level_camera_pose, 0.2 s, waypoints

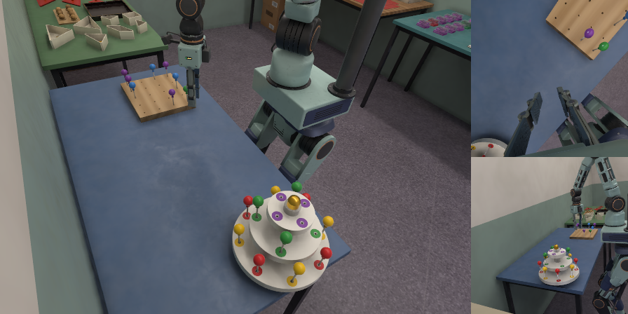R -99 521 799, -1 100 0, 11 0 99, 40. Base. Camera 701, 5 70 71, 100 -7 0
R475630450499600500511500599040 B500500500

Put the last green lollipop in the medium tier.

R471633463499600501511499599040
